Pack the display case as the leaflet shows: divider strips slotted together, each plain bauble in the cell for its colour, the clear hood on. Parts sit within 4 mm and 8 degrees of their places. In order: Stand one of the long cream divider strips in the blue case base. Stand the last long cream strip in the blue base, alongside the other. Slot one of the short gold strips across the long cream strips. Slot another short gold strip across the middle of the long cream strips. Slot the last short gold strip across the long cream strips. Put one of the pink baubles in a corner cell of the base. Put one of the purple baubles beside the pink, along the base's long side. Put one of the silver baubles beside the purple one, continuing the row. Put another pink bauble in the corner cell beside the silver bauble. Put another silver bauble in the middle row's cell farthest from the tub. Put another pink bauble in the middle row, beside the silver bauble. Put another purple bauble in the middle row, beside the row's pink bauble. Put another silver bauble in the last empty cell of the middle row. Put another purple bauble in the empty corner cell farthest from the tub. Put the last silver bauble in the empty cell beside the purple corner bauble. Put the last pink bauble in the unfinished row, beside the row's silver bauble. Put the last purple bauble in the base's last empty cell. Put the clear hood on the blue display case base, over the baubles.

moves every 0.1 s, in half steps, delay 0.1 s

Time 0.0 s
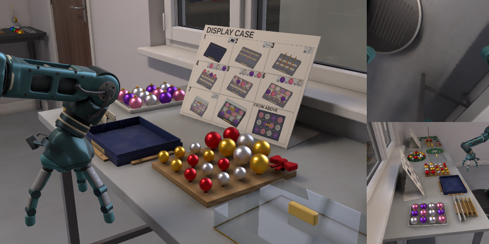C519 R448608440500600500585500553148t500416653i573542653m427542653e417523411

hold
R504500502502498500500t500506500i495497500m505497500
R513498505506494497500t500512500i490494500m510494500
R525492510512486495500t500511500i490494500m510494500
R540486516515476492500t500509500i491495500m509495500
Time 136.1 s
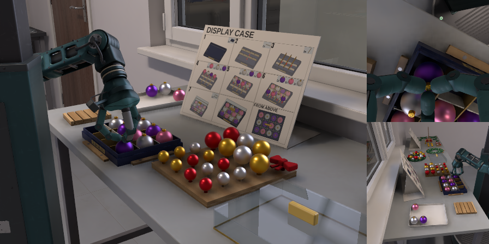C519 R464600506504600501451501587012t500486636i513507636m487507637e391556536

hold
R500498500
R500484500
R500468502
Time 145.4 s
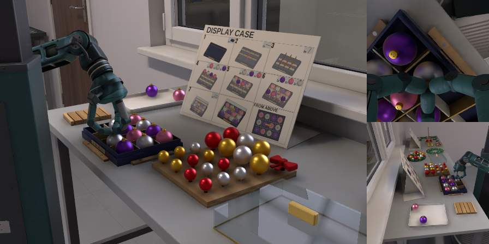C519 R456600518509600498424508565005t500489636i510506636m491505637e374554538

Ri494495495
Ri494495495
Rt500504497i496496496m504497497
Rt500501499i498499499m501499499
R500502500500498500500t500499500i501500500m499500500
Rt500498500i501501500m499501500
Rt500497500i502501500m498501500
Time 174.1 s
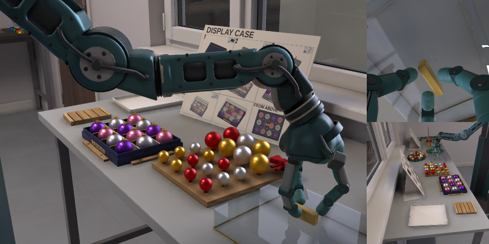C519 R554596416500600499407500537032t500475652i521512652m479512652e472531421

hold
hold
hold
Rt500505500i496498500m504498500
hold
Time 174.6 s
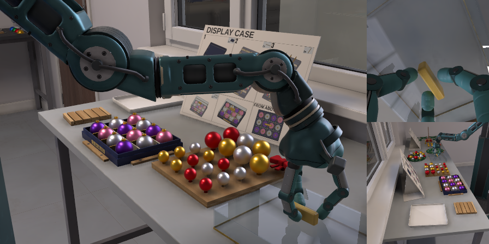C519 R554597416500600500407500537030t500476653i520512652m480512652e472531421

Rt500505500i496498500m504498500
Rt500505500i496498500m504497500
Rt500503500i498499500m502499500
Rt500508497i489494495m511494495
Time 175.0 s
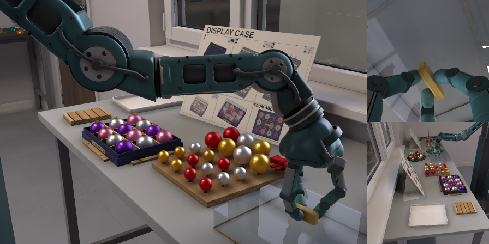C519 R554597416500600499407500537019t500483653i516509653m485509653e472531421

Rt500516491i479488487m521488487
Rm519489488
R500490500t500511494i481489488m515491490
R500474500
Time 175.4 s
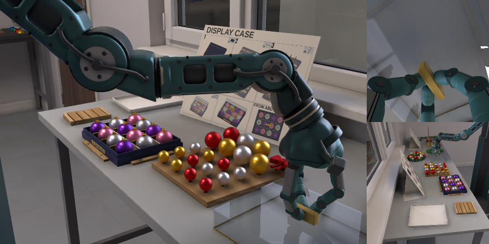C519 R554596416500600499407500537010t500489649i515509652m491505650e472531421

R500454500
R500436500
R495428507t500509495i478488487m514492491
R486428519t500511493i476486484m516491488
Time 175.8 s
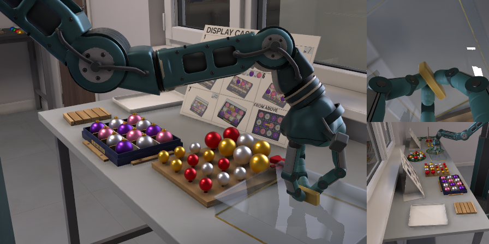C519 R554583416501600500407501537009t500490649i516509652m491505649e472532421

R472442539500500502500t500513492i474485482m518490486
R458460558i473484481m519489486
R447478576500502502500t500513492i472484480m519489485
R440494584498502504500t500513492i471483479m520489485
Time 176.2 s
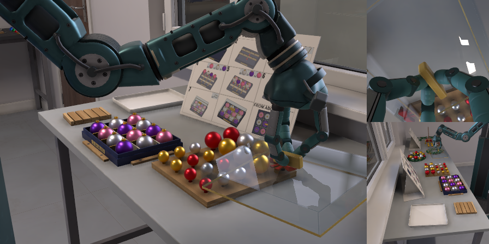C519 R546574428500600500407500538007t500492648i516509652m493504648e467536426

R438500587498502504500
R440500584m519489485
R440500584500504502500t500512493i471483480
R438500585t500511493i472484480m518490486
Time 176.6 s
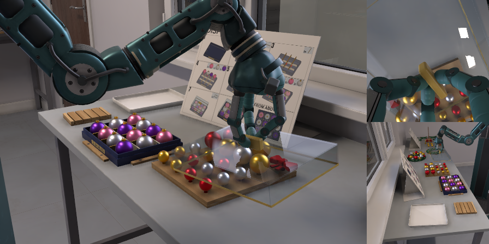C519 R532574446499600499408499539006t500492648i516509652m493504648e458541434

R438502587498502502500
R438500587498502502500i472484481m517490487
R440500584
R440500584500502504500
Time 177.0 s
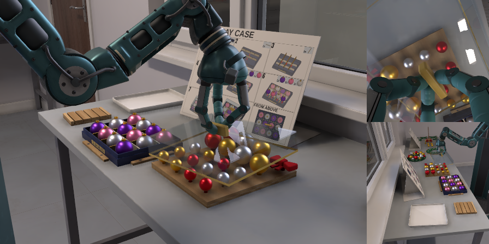C519 R518574464498600498409499541006t500492648i516509652m493504648e451543442

R440500584
R440500584498502502500
R438500587498504502500
R440498586
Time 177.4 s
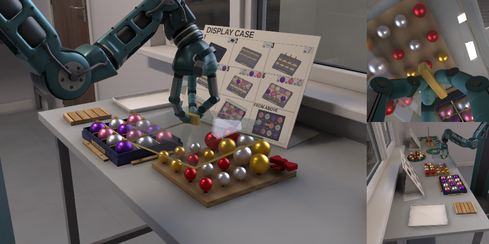C519 R505575483497600497410498543006t500492648i516509652m493504648e446542451

R440500584500502502500
R440500584
R438498585500502502500
R438498585
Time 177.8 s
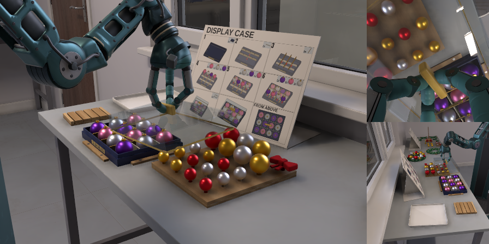C519 R491575501496600497410498544006t500492648i516509652m493504648e442539461

R440500584498502502500
R438500585
R440500584500502502500
R440498584500504502500
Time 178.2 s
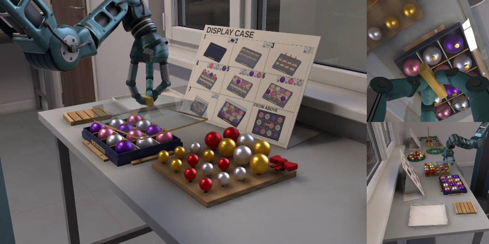C519 R477575520495600496411497545006t500492648i516509652m493504648e437533472

R449504571
R459516554
R473526535500500502500
R488532517
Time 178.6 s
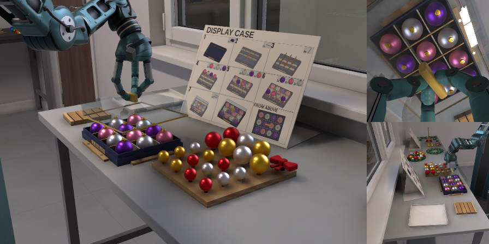C519 R468578532494600495412497547006t500492648i516509652m493504648e434525481

R498526504
R500512500
hold
hold
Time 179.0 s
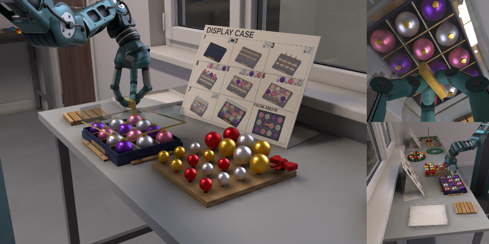C519 R468582533493600495412496547006t500492648i516509652m493504648e434525481

R500508500504502504500
R500516498507506507500
R500518498509506509500
R498516500507504507500
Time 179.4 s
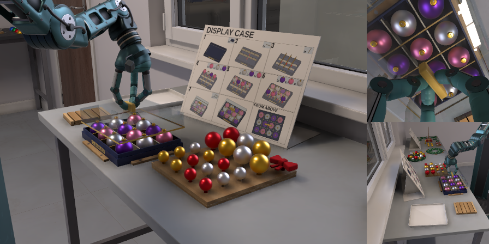C519 R467585533489599500413491549006t500492648i516509652m493504648e435526480

R498512498504502504500
R498504500502502502500
hold
hold
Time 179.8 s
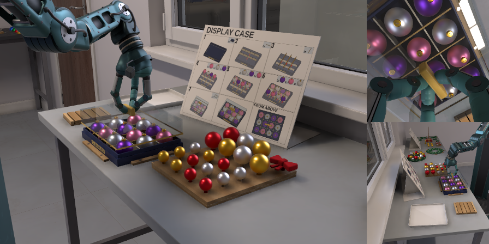C519 R467586533487599502414488550006t500492648i516509652m493504648e436527479

R500508498
R500518500
R500520500
R500516502
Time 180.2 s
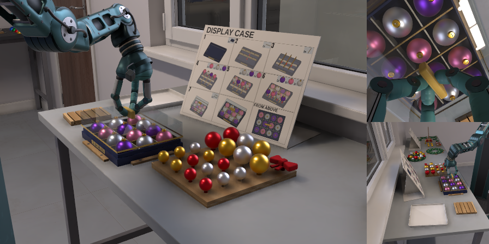C519 R467589533487599502414488550006t500492648i516509652m493504648e436527479

R500516500
R500512500
R500506500
hold
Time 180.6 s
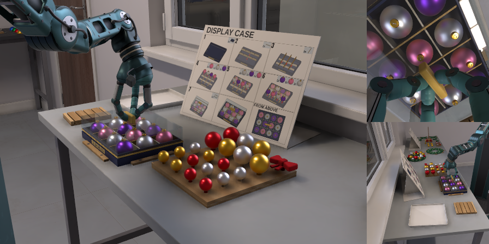C519 R467592533487599502414488550006t500492648i516509652m493504648e436526479

R500500500
hold
Rt500510494i473485482m516491488
Rt500504497i480488488m510494493
Rt500493502i493496496m497502500
Rt500485504i503502500m487508504
Rt500484505i505503500m485509505
Rt500486504m486508505
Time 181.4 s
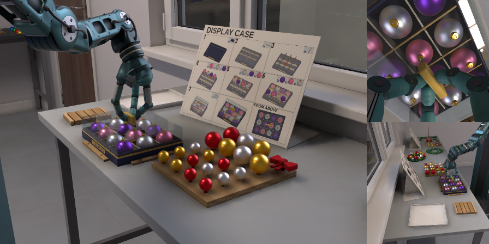C519 R467592533487599502414488550019t500482651i518510652m487508650e436526479

Rt500496501m494503501
R500498500m499501500
R500490500
R500474500500498500500
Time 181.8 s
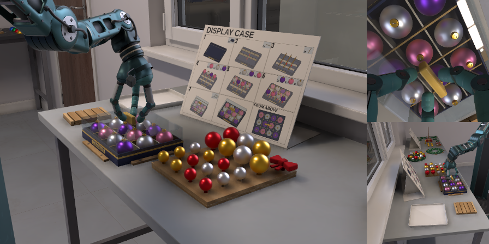C519 R467591533487599502414488550034t500475653i522512652m478513653e436526479

R500456498500490500500t500501500i499500500
R498444498500482500500
R498444500500474500500m501500500
R500450500498470500500
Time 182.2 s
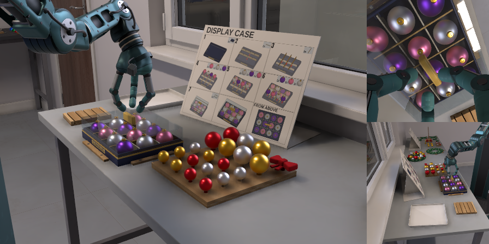C519 R467582533487599501410488542033t500476652i521512652m478513653e435528478

R500464500498474500500
R500478502500482500500
R500490500
hold
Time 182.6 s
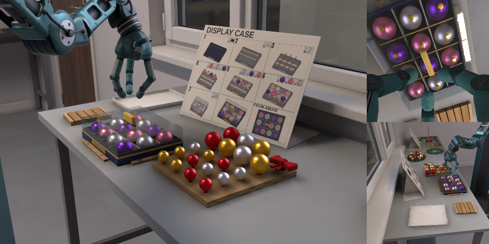C519 R467575533487599498404488526032t500476652i521512652m479512653e435528478

R500500500500500500500
hold
hold
hold
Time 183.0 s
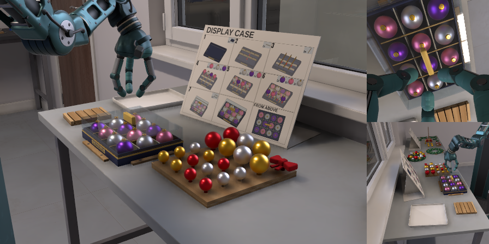C519 R467574533487599498404488526032t500476652i521512652m479512653e435528478

hold
hold
hold
hold
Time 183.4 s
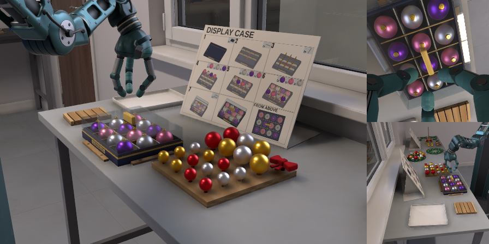C519 R467574533487599498404488526032t500476652i521512652m479512653e435528478

done
